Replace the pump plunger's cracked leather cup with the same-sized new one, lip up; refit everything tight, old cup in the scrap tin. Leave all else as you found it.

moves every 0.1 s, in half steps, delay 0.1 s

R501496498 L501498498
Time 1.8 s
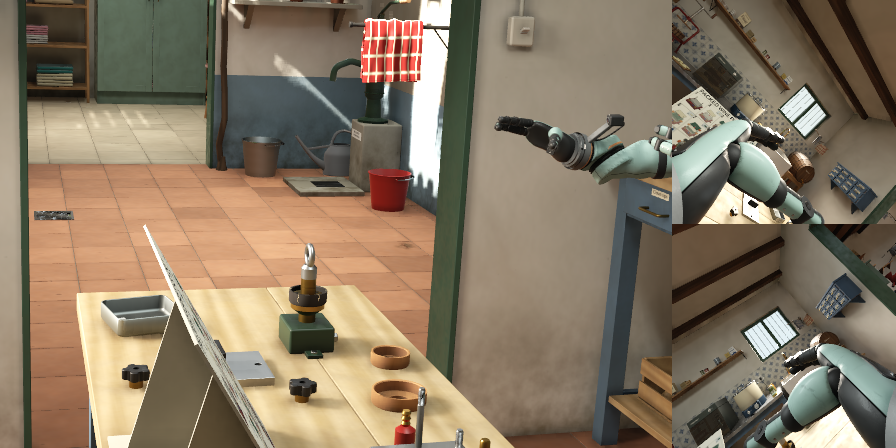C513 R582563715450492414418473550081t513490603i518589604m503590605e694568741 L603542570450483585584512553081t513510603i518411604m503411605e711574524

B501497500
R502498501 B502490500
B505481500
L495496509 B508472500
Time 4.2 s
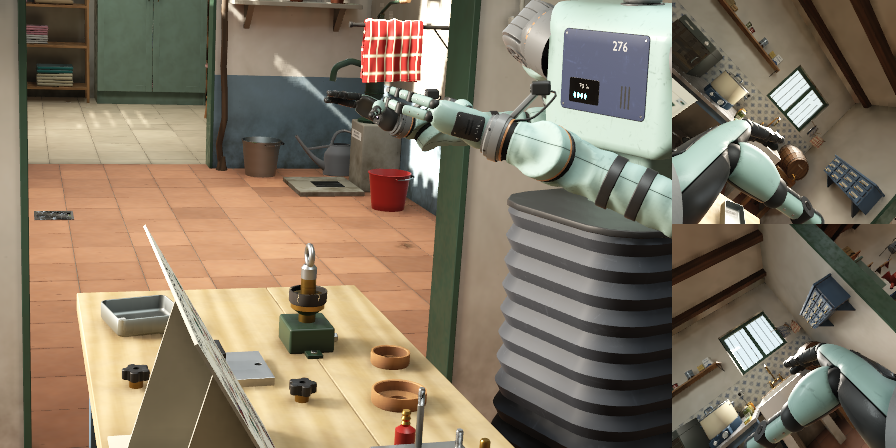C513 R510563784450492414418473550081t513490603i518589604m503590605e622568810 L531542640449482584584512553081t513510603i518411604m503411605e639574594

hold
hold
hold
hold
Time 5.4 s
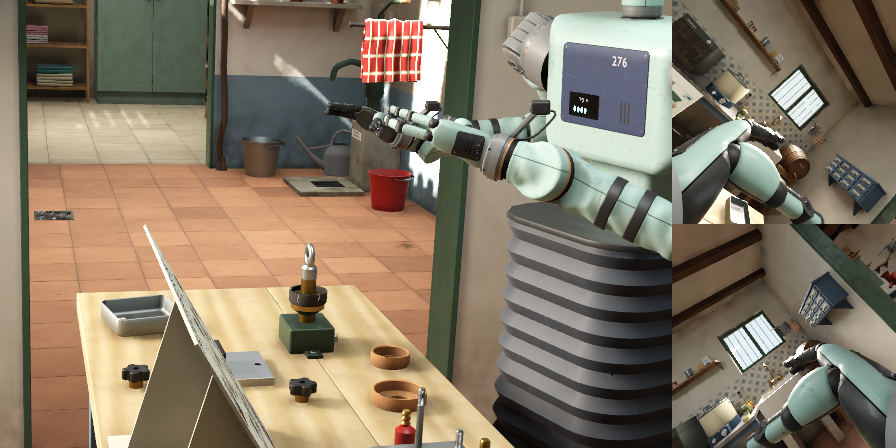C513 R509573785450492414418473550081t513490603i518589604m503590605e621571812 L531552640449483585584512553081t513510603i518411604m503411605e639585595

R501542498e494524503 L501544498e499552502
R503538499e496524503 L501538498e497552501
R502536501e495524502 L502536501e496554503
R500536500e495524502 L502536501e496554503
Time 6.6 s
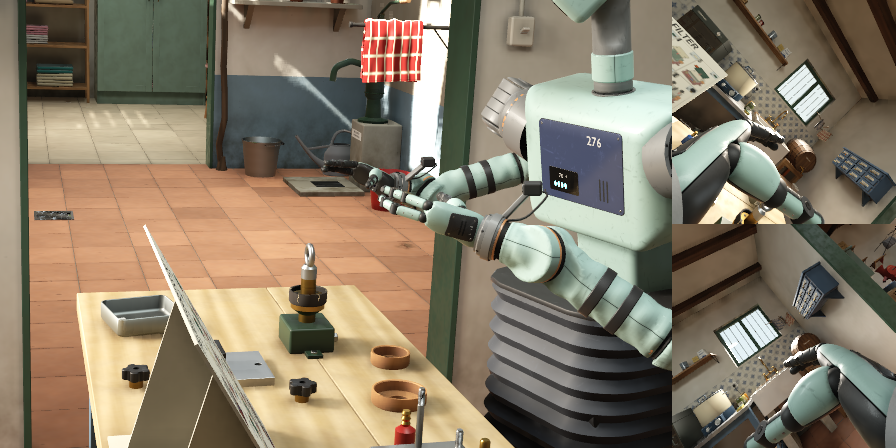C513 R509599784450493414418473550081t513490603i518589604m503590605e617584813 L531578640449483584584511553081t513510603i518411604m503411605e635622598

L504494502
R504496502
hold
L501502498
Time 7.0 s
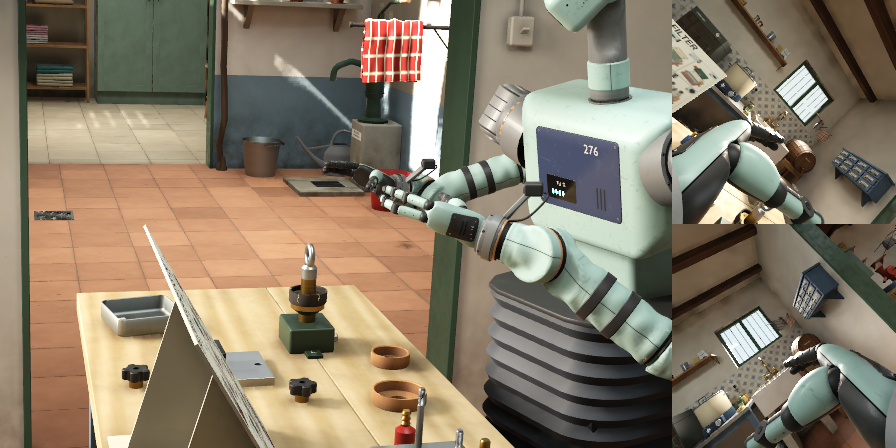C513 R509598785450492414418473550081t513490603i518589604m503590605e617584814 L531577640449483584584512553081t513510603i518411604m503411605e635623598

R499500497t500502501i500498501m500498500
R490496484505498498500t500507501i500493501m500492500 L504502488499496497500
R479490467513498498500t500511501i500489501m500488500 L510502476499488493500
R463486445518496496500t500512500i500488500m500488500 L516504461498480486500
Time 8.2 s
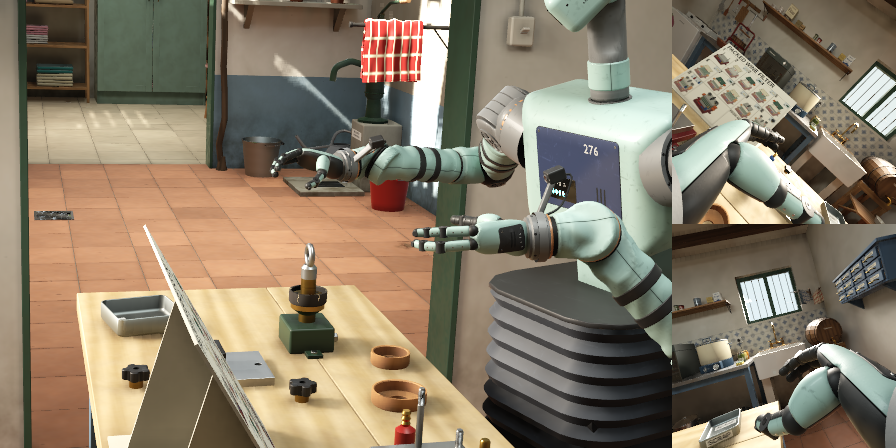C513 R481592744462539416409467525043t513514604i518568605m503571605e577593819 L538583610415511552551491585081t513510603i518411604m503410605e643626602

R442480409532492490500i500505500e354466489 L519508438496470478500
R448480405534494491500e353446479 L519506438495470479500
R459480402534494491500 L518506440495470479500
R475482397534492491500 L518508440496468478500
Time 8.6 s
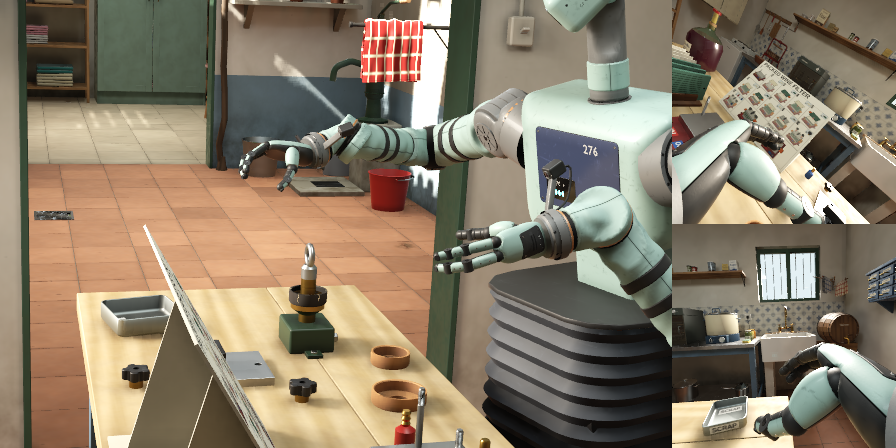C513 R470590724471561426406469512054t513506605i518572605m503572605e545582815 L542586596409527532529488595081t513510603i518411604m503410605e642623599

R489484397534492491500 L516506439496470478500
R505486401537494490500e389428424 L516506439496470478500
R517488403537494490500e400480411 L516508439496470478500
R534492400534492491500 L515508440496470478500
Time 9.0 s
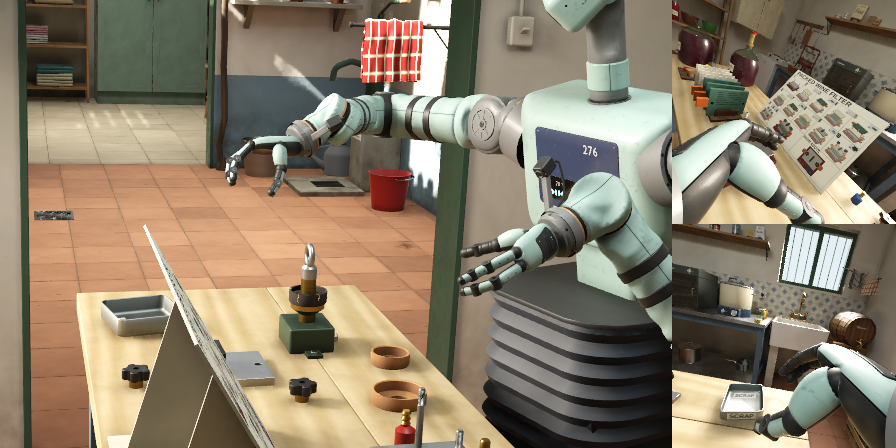C513 R470589702479580444403474500054t513506605i518573605m503572605e521569799 L545588581410543510505487599081t513510603i518411604m503410605e637620595

R548494401532490490500 L515508440496470478500
R557494404531490489500 L515506440496470478500e472484488
R563496406530492491500 L515506440496470478500e471484487
R563496409531492493500 L515508440496470478500e469486490
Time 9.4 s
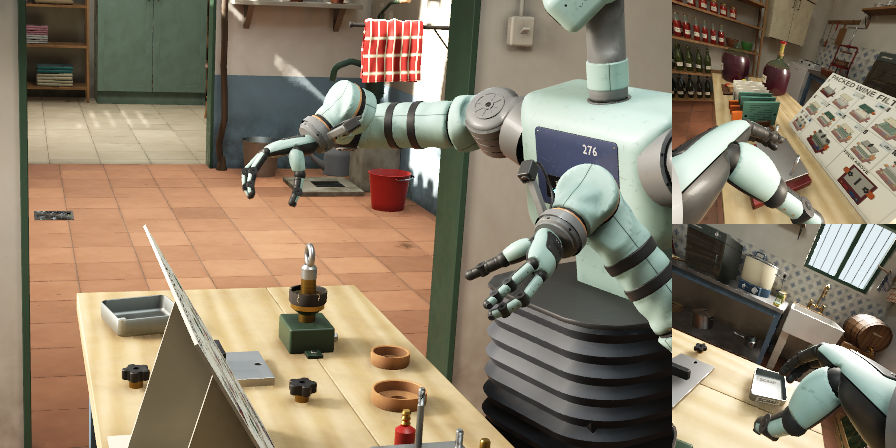C513 R481589682488592463402483489054t513506605i518573605m503572605e505573773 L548591567419557489481491598081t513510603i518411604m503410605e632617592

R562498408531492493500 L515508442496470478500e461496502
R561498410529492492500 L512504447497474480500e455502513
R558500415530492491500 L510504455497478485500e464500508
R536512440527494492500 L510504469498484487500
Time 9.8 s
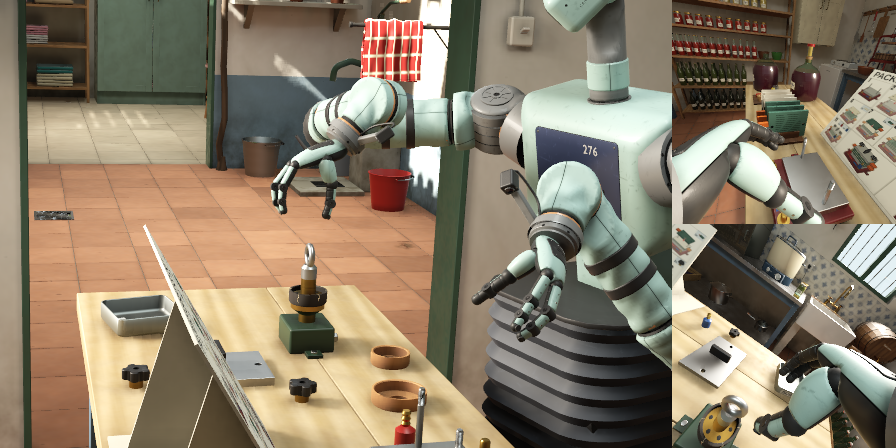C513 R494590662495599485402492480054t513506605i518573605m503572605e499567744 L551593555432568473461497592081t513510603i518411604m503410605e624616593

R510524467523494494500 L508502481497488492500
R498524487518494496500 L504498493
R495518497512496495500
R496508503
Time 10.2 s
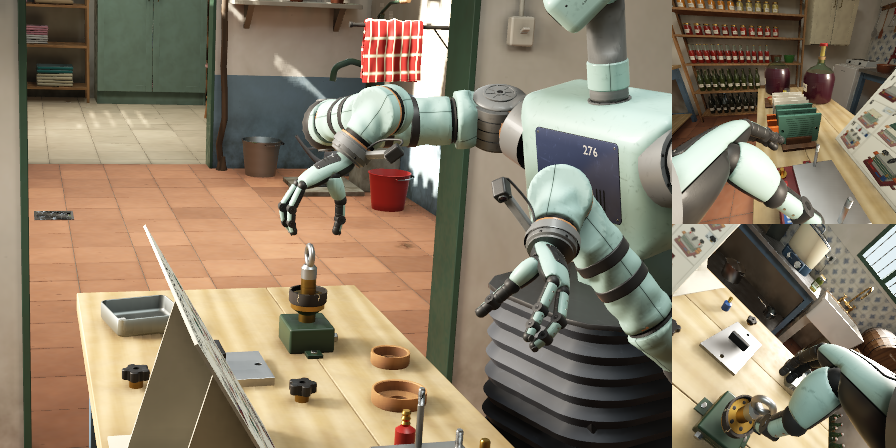C513 R495595658500600500403500476054t513506605i518573605m503572605e499566735 L552594552436570469456500590081t513510603i518411604m503410605e622616593

R501502503
hold
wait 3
R501496503 L501494503
R503494504
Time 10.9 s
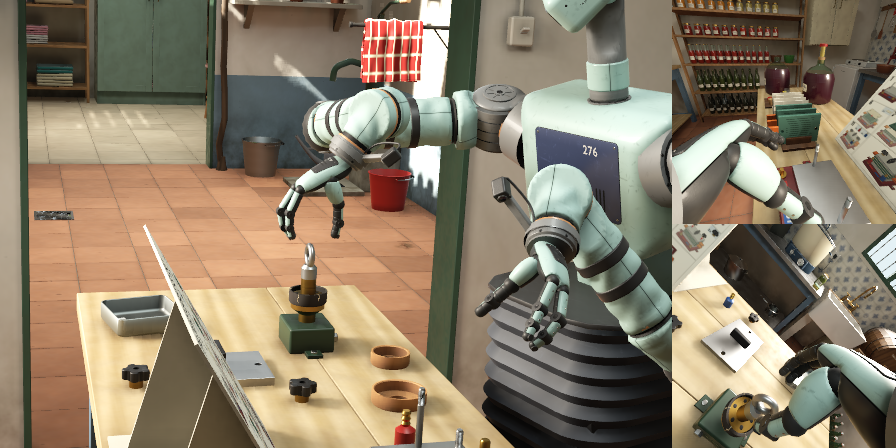C513 R495596658500600500403500475054t513506605i518573605m503572605e499567735 L552594552436570469456500590081t513510603i518411604m503410605e622616593

R503494504 L501494503
hold
hold
R489506512502502501500
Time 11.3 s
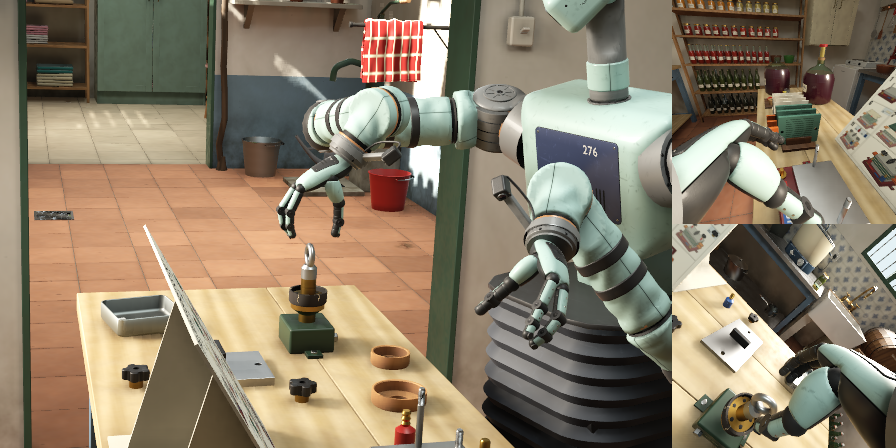C513 R495596658500600500403500475054t513506605i518573605m503572605e499566735 L552594552436570469456500590081t513510603i518411604m503410605e622616593

R479516523
R482530518500502500500
R488538505
R488536496500502500500
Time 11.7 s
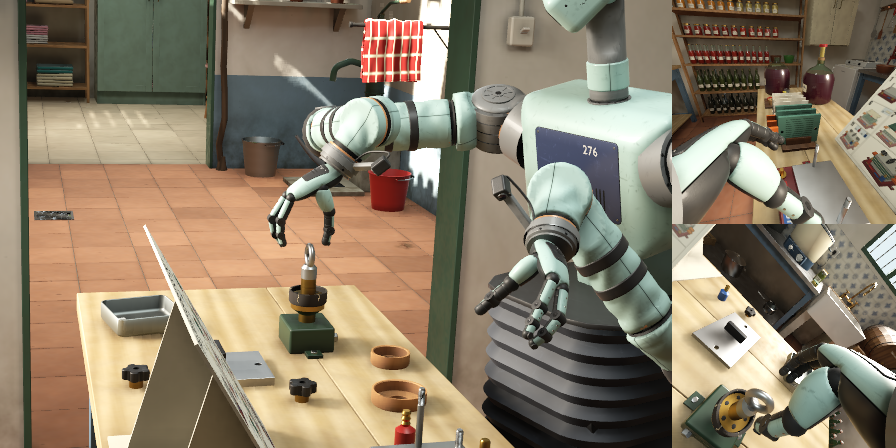C513 R491602661500600500403500477054t513506605i518573605m503572605e500571739 L552593552436570469456500590081t513510603i518411604m503410605e622616593

R484526496
R481512501
R485502508499500502500 L503496504
R485498512e503512508
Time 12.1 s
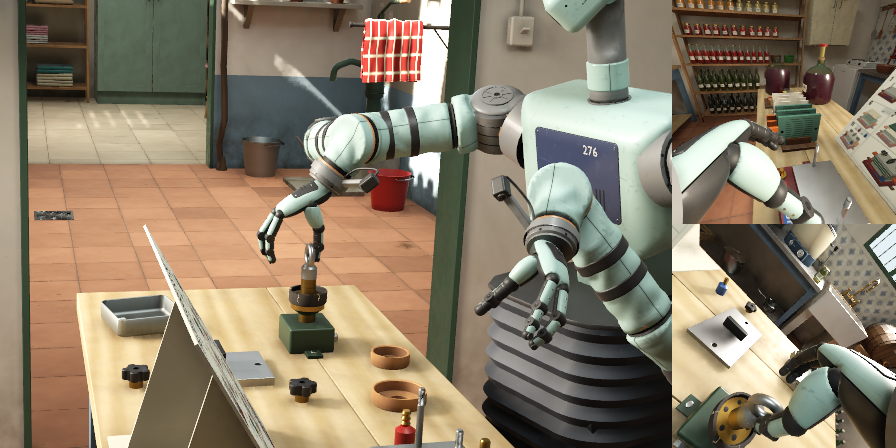C513 R487606661500600500403500478055t514505605i518573605m503572605e500575739 L552594552436570469456500590081t513510603i518411604m503410605e622616593

R481496510e502512505
R478498504t497504500
R476498499t496506500
R477496488t497508500
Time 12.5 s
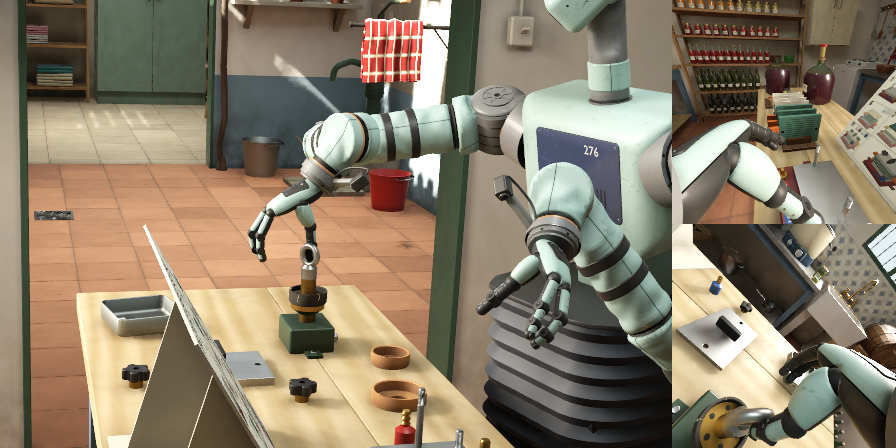C513 R483606661500600501403500478059t512501604i518573605m503572605e500576740 L552593552436570469456500590081t513510603i518411604m503410605e622616593

R485496476t500508500
R500496470t502507500
R513496471t504505501
R527498478
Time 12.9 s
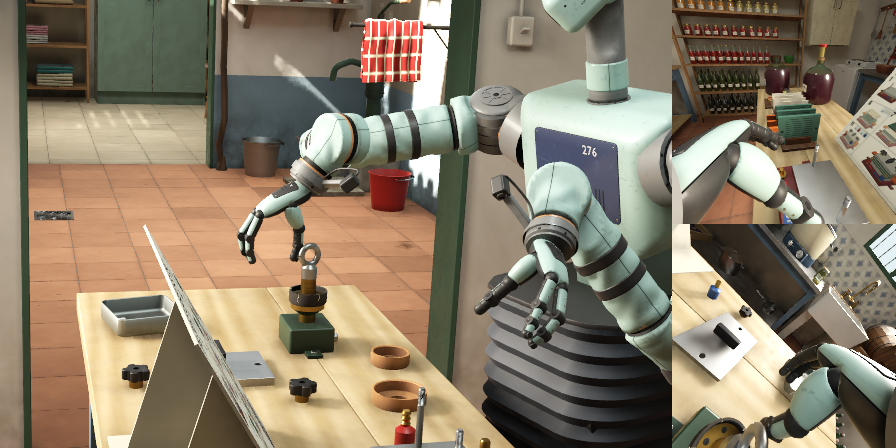C513 R481606656500600500403500477050t509510604i518573605m503572605e501576735 L552593552436570469456500590081t513510603i518411604m503410605e622616593

R537498490t505500501
R537498508t505496500
R531496523t504494500
R519496533t501492500
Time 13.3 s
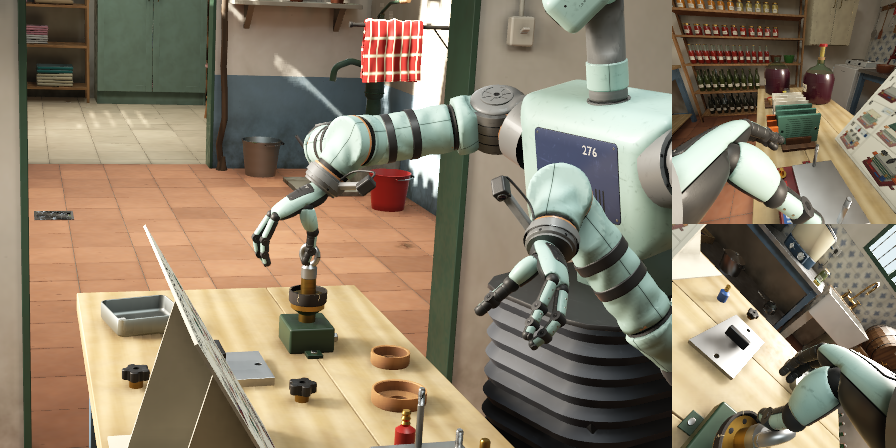C513 R488606656500600500403500478047t517513605i518573605m503572605e501575735 L552594552436570469456500590081t513510603i518411604m503410605e622616593

R503496538t498491500
R485498533t495492500
R472498524t494495499
R466498509t492498499
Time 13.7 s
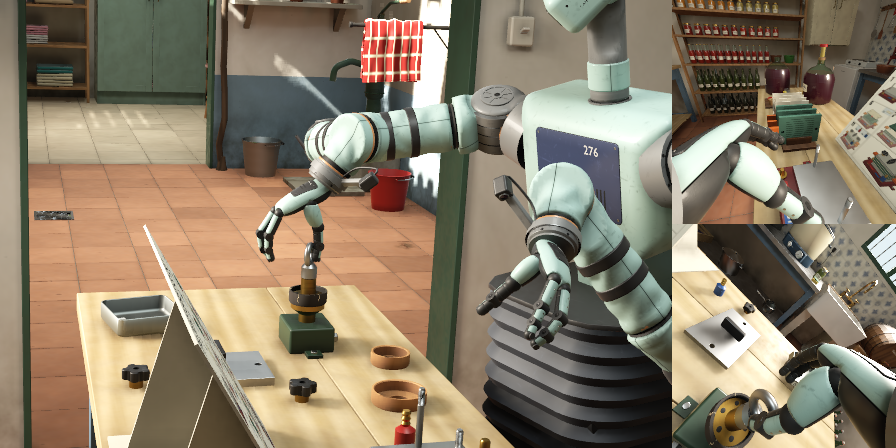C513 R486606661500600500403500478059t518501604i518573605m503572605e500575740 L552593552436570469456500590081t513510603i518411604m503410605e622616593

R465498493t492503500
R474498480t493505500
R491496470t498506500
R510496469t501507501
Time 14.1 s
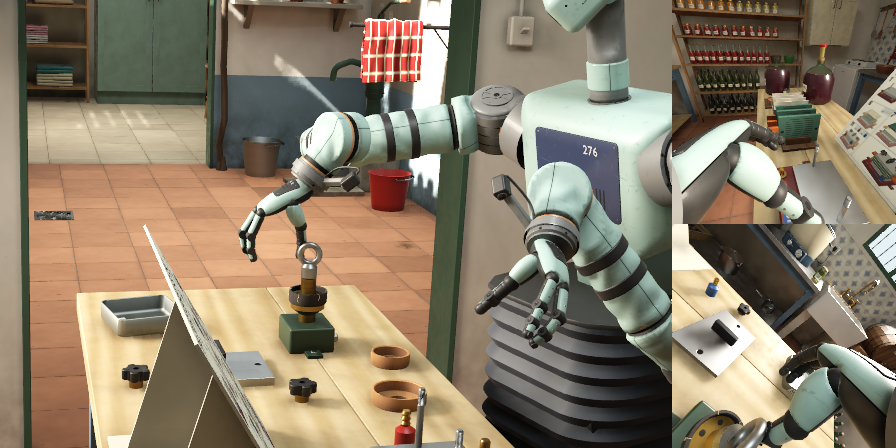C513 R481606658500600501403500478058t506502603i518573605m503572605e500576737 L552593552436570469456500590081t513510603i518411604m503410605e622616593

R523496474t504506501
R534496486t507503501
R540498501t508500501
R534498518t507496500
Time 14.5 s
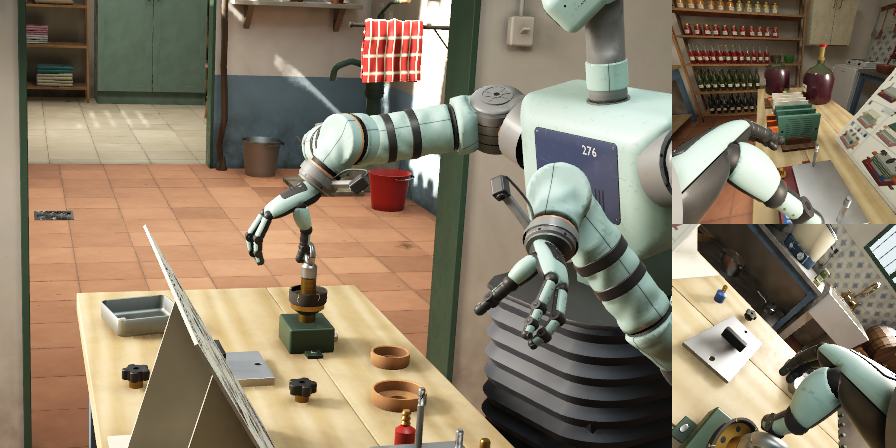C513 R486606654500600500403500477047t512513605i518573605m503572605e501575733 L552594552436570469456500590081t513510603i518411604m503410605e622616593

R524496531t504493500
R507496538t500493499
R489496537t497493500
R474498527t495495500
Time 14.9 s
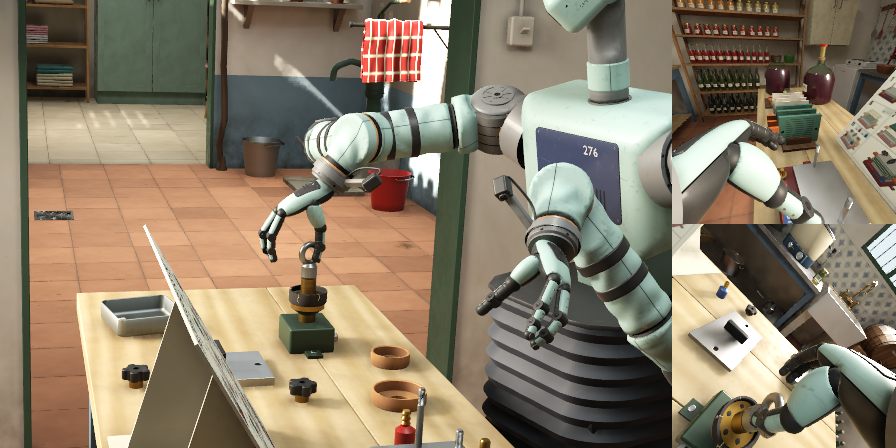C513 R488605660499600500403500478054t519505604i518573605m503572605e500575739 L552594552436570469456500590081t513510603i518411604m503410605e622616593

R467498512t493498500e503514508
R468498497t492502500
R473498483t493506500
R485498472t497507500
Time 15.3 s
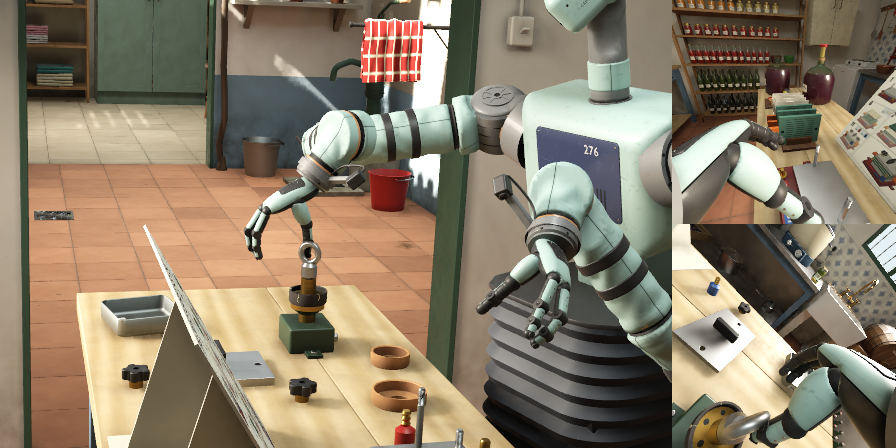C513 R481605660500600501403500478060t509500604i518573605m503572605e500576738 L552593552436570469456500590081t513510603i518411604m503410605e622616593

R503498468t501507500 L500498500
R521496473t504507501
R532496483t506504501
R535496498t507501501
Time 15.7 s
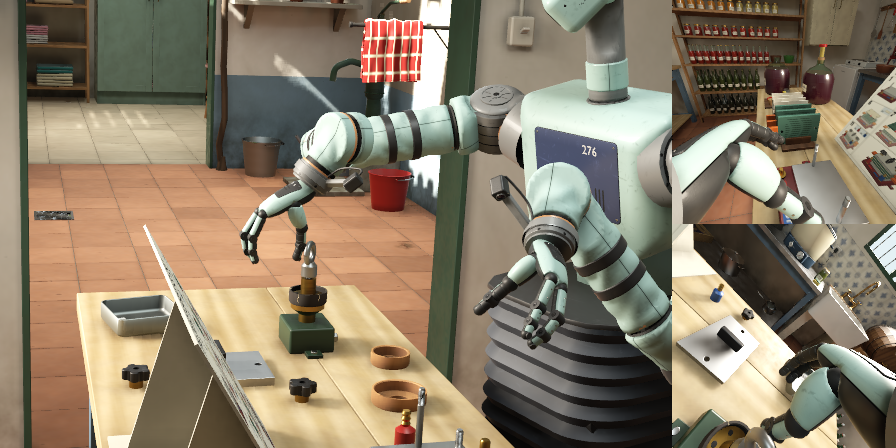C513 R483605654500600500403500477049t508511604i518573605m503572605e501576733 L552594552436570469456500590081t513510603i518411604m503410605e622616593

R532498512t506497500
R525496522t504494500
R514496525t501493500
R506498519t498492500
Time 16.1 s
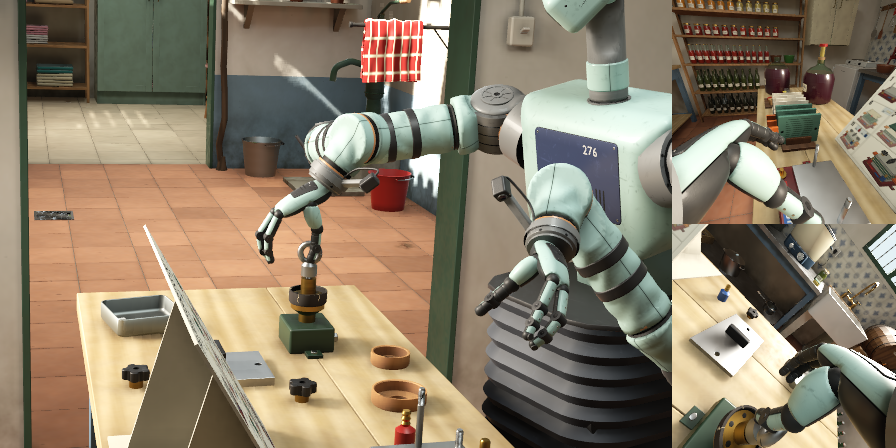C513 R488605657499600500403500478050t518510605i518573605m503572605e501575735 L552594552436570469456500590081t513510603i518411604m503410605e622616593

R503498511t496493500
Rt495494499
Rt494496499
Rt494498499
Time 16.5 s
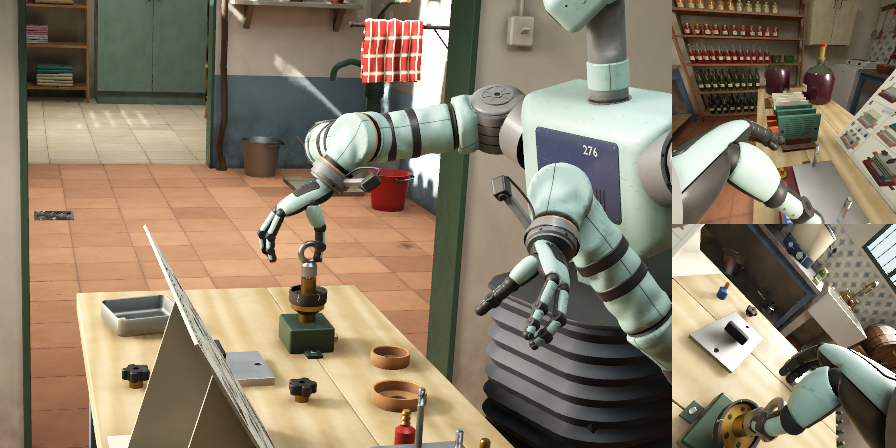C513 R488605658500600500402500478056t516504604i518573605m503572605e500575736 L552594552436570469456500590081t513510603i518411604m503410605e622616593

R500496513t493499500
R497496523t494500500
R489496526t493501500
R479496523
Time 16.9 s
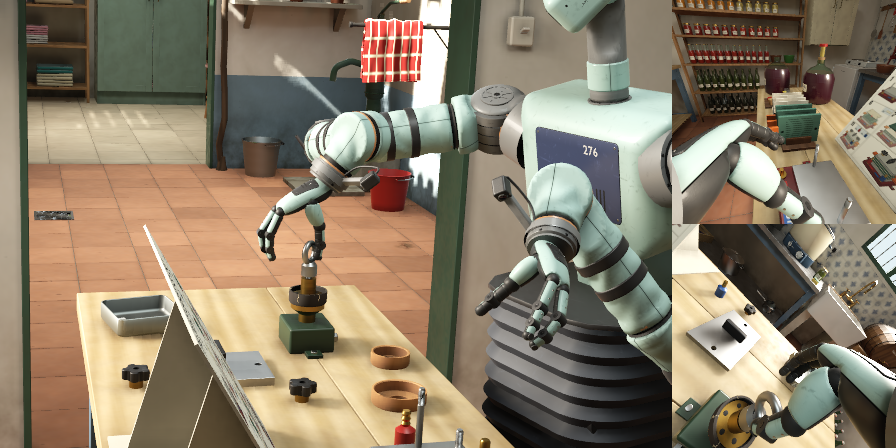C513 R487605660500600500402500478058t515502604i518573605m503572605e500575739 L552594552436570469456500590081t513510603i518411604m503410605e622616593

R471498512t493503500
R467498498t494505500
R476498481t498507500
R489496469t501507500
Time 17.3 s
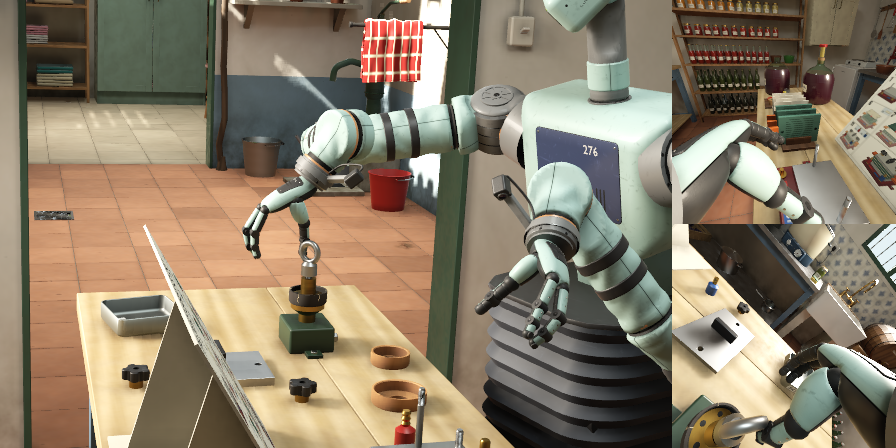C513 R481605660500600501403500478056t505503604i518573605m503572605e500576738 L552593552436570469456500590081t513510603i518411604m503410605e622616593

R508496468t505505501
R524498472t507503501
R535498485t508500501
R541498499t508497501
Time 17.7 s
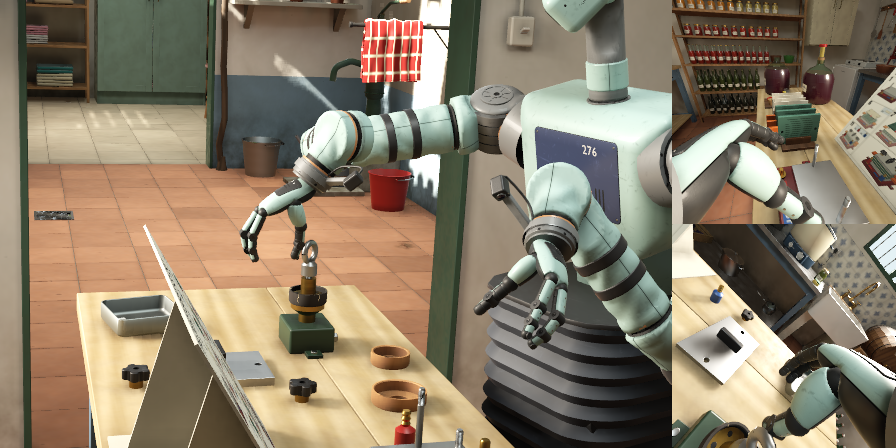C513 R484605654500600500403500477048t509512604i518573605m503572605e501575733 L552594552436570469456500590081t513510603i518411604m503410605e622616593

R535498516t507495500
R525498529t504493500
R509498534t501492499
R496496534t498493499
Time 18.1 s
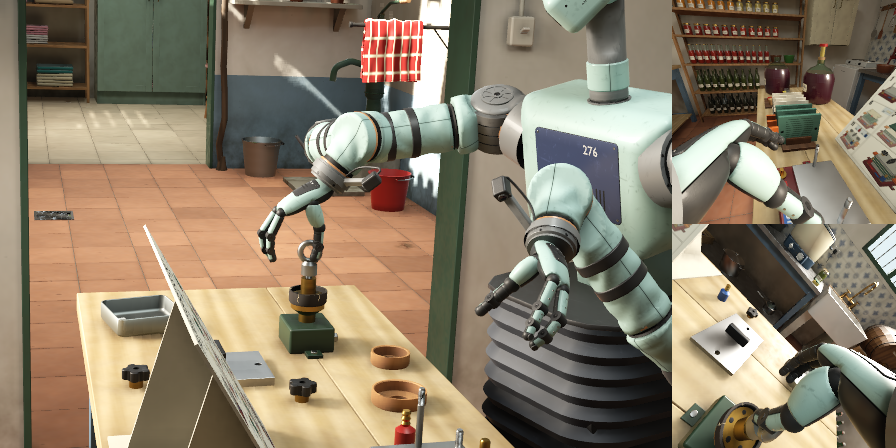C513 R488605658499600500403500478052t519508605i518573605m503572605e500575737 L552594552436570469456500590081t513510603i518411604m503410605e622616593

R483498527t495494500
R475498518t493497500e502514513
R474498507t492500500
R476498499t491504500
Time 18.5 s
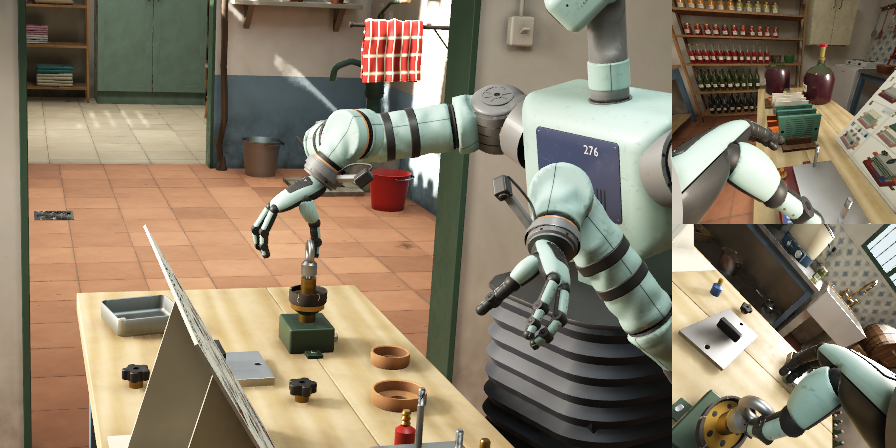C513 R484605661500600500402500478059t515501604i518573605m503572605e500576740 L552593552436570469456500590081t513510603i518411604m503410605e622616593

R483498489t495505500
R490496484t499504500
R496496482t501504500
R501496480t502503501
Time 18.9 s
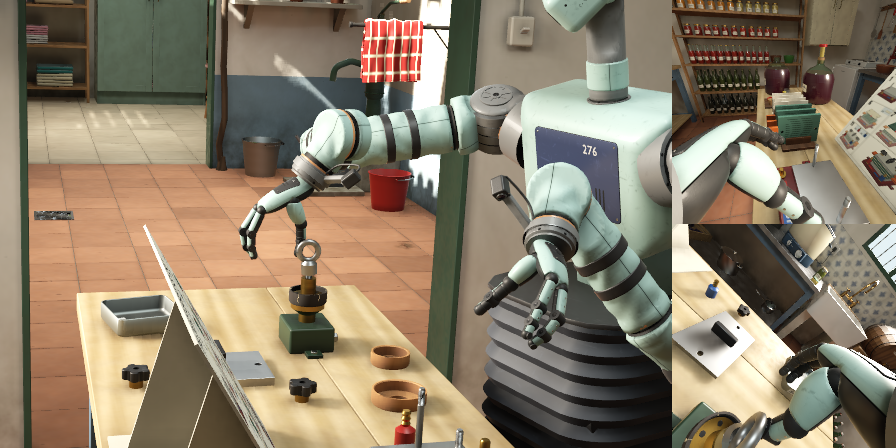C513 R481605658500600501403500478055t510505604i518573605m503572605e501576737 L552594552436570469456500590081t513510603i518411604m503410605e622616593

R507498483t502502501
R509498487
R508496493t502500500
R504494497t501499500
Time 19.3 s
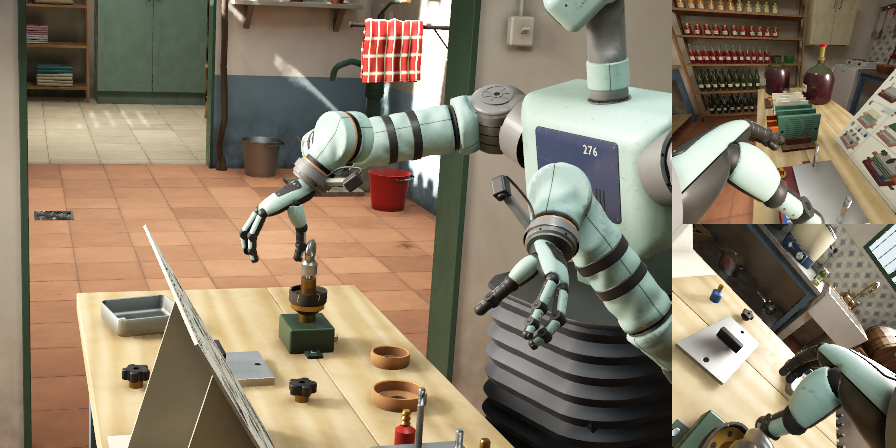C513 R482605655500600501403500478053t512507605i518573605m503572605e501576733 L552594552436570469456500590081t513510603i518411604m503410605e622616593

R489490494
R484488487
R511488479
R546488477
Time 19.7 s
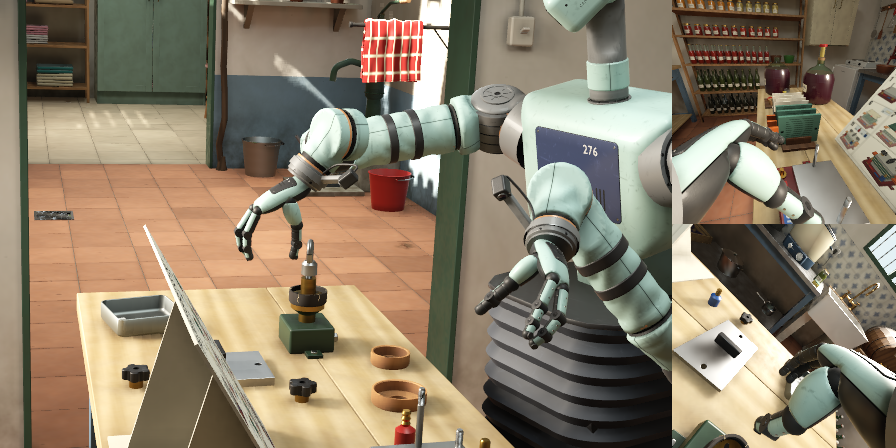C513 R481603651500600501403500478053t513506605i518573605m503572605e502575730 L552594552436570469456500590081t513510603i518411604m503410605e622616593

R562486498
R561488525
R542490549
R523490559
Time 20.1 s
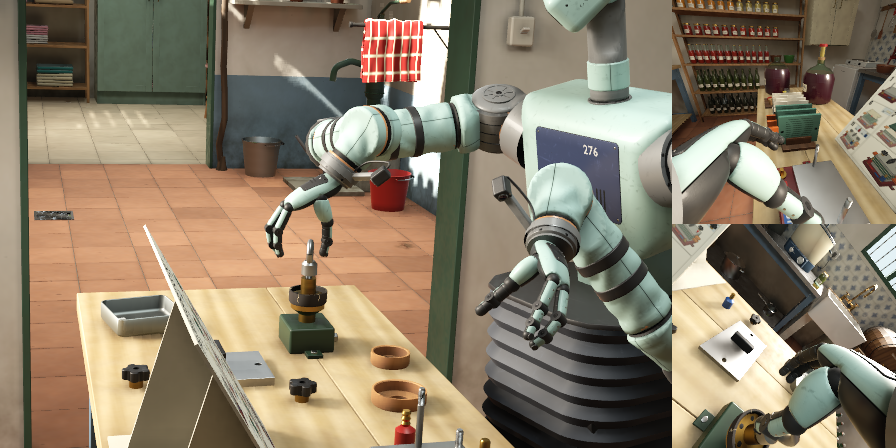C513 R493601655499600500403499477054t513506605i518573605m503572605e501573733 L552594552436570469456500590081t513510603i518411604m503410605e622616593

R509494543
hold
hold
hold
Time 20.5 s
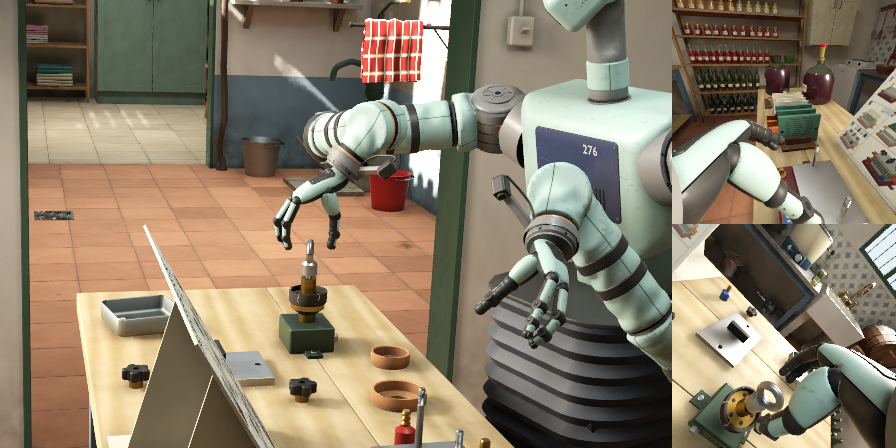C513 R494601660499600500403499478054t513506605i518573605m503572605e500572737 L552594552436570469456500590081t513510603i518411604m503410605e622616593

R502504501500510500500t500501500i500497500m500497500
R502514501500522500500t500503500i500494500m500495500
R502522501501526498500
R500524500501524498500t500504500i500495500m500495500
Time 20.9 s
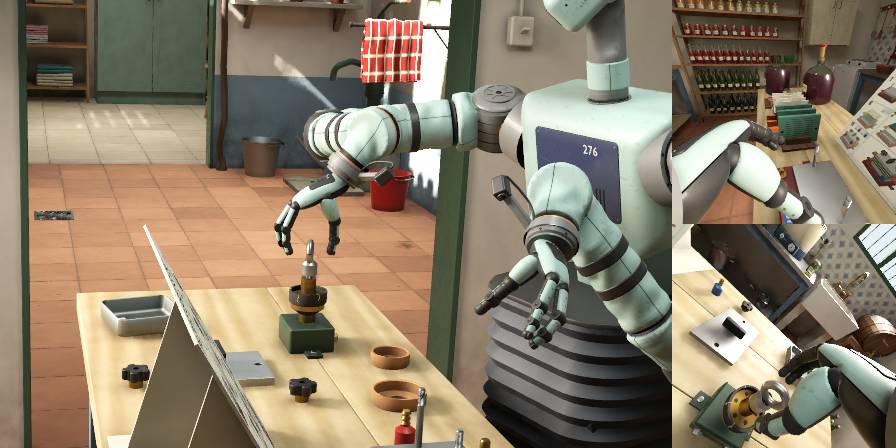C513 R494604660500600501400500490047t513508605i518568605m503568605e500570734 L552594552436570469456500590081t513510603i518411604m503410605e622616593

R500522500498522499500t500503500i500495500m500495500
R502518501498518499500t500504500i500495500m500495500
R503512504500510500500t500504500i500495500m500495500e503512490
R503508504t500504500i500495500m500495500
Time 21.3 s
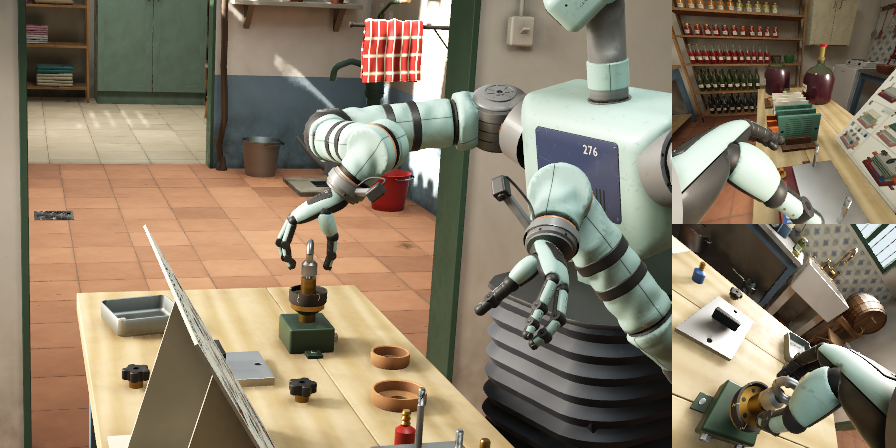C513 R494609660501600500400501503038t513512605i518562605m504563605e500570732 L552594552436570469456500590081t513510603i518411604m503410605e622616593

Rt500505500i500495500m500495500
Rt500505500i500495500m500495500
R502496501t500505500i500495500m500495500
Rt500505500i500495500m500495500
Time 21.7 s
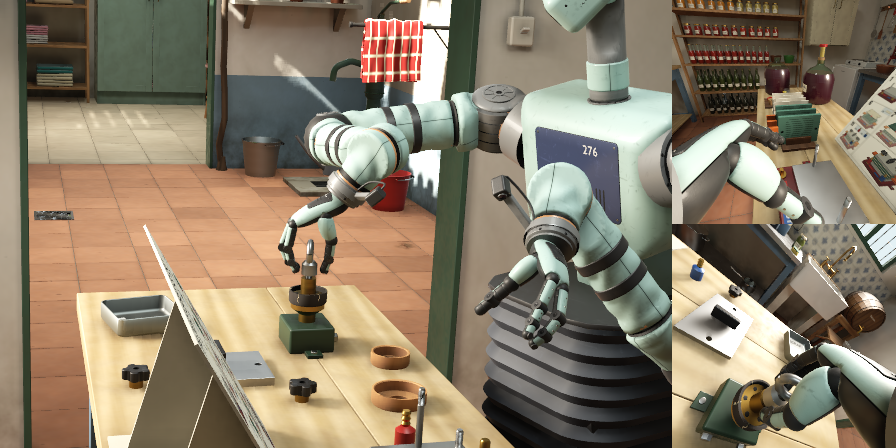C513 R494610660501600500400501503027t513517605i518557605m504557605e500571732 L552594552436570469456500590081t513510603i518411604m503410605e622616593

Rt500506500i500495500m500495500
Rt500506500i500495500m500495500
Rt500506500i500497500m500495500
Rt500503499i500498499m500499499
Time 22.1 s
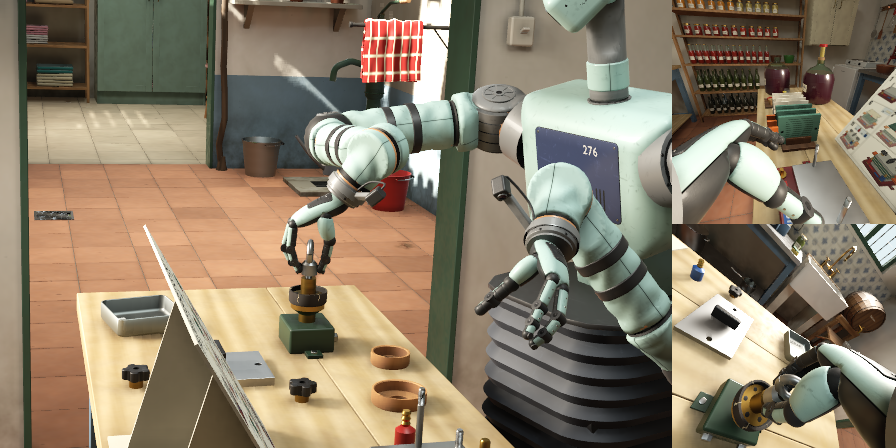C513 R494610660501600500400501503019t513521605i518553606m503553606e500571732 L552594552436570469456500590081t513510603i518411604m503410605e622616593

Rt500507498i500496499m500499499
Rt500511497i500494498m500497498
Rt501512497i499493498
Rt501512497i499492498m500495499
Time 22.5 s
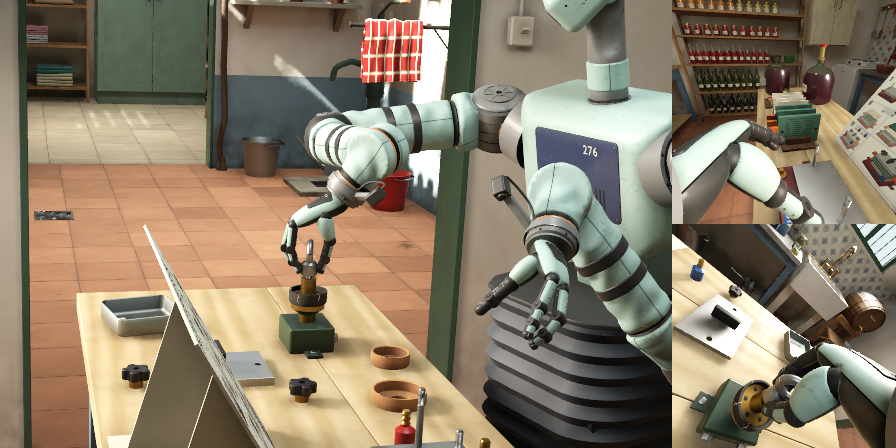C513 R494610660501600500400501503018t513522605i518552605m503553605e500571732 L552594552436570469456500590081t513510603i518411604m503410605e622616593

Rm500495498
hold
Ri500492497
R501496503500494500500
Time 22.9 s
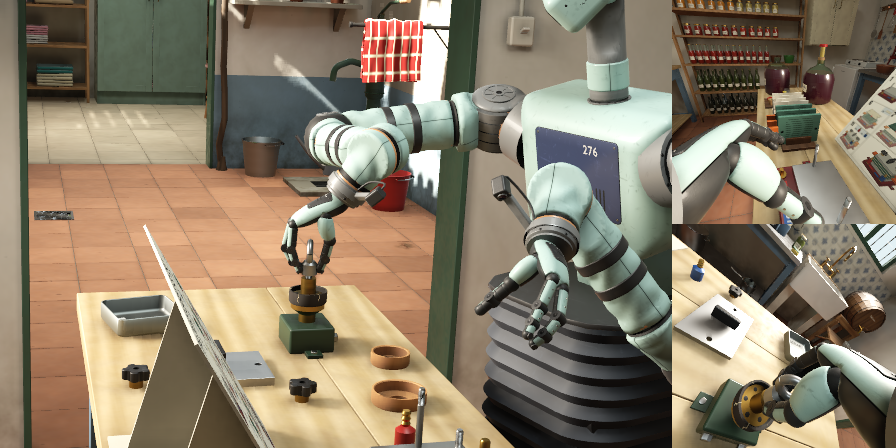C513 R494610660501600500400501503017t513522605i518552606m503552605e500571732 L552594552436570469456500590081t513510603i518411604m503410605e622616593

R504496502500456500500
R504498502500420500500
R500496504499426502500
R501494503499452502500
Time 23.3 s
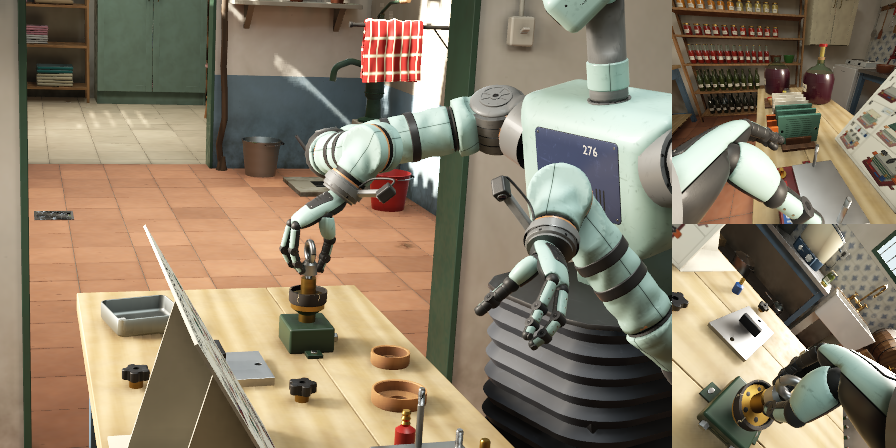C513 R494610660501600501408501461017t513522605i518552605m503552605e501581741 L552594552436570469456500590081t513510603i518411604m503410605e622616593

R502492501499476502500
R502488501
R504474502
R502464505
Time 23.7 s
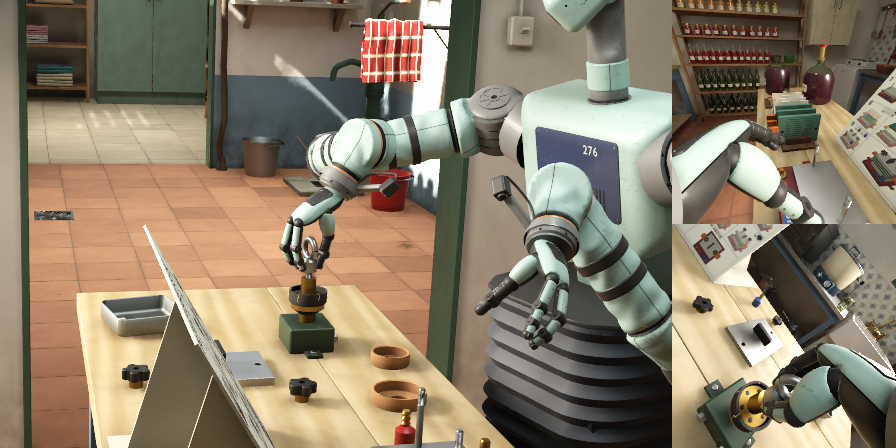C513 R494607660500600501413500451017t513522605i518552605m503552605e501581743 L552594552436570469456500590081t513510603i518411604m503410605e622616593

R501476521
R501500541
R501532559
R499558572
